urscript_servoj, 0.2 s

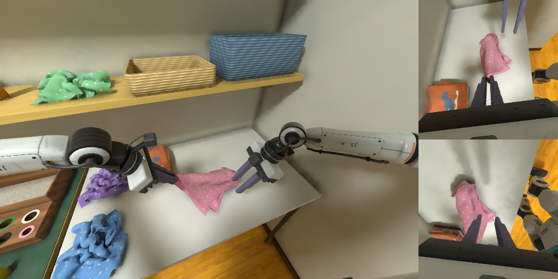R joints 83 65 -97 114 -81 56 133, 417 -182 912, 6 47 -88, -100 1 -7, 39. L joints 102 42 -110 117 -96 47 4, 452 49 968, 24 -44 -87, -94 -32 -10, 10. Torso joints 398. Base. Head -12 40. Camera 153 -18 1376, 75 -16 -64, -21 -98 0
servoj([1.4408, 1.1392, -1.6891, 1.9923, -1.4100, 0.9789, 2.3142]) # right
rq_move(178) # right
servoj([1.7765, 0.7376, -1.9118, 2.0492, -1.6681, 0.8135, 0.0764]) # left
rq_move(235) # left
set_torso([0.398])
set_base([0.000, 0.000, 0.0000])
set_head([-0.2082, 0.6996])

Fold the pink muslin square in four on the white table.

servoj([1.4021, 1.2062, -1.6786, 1.9944, -1.3440, 0.9164, 2.3004]) # right
servoj([1.8625, 0.6885, -1.9026, 2.0604, -1.6469, 0.8666, 0.1294]) # left
rq_move(245) # left
set_base([0.000, 0.000, 0.0001])
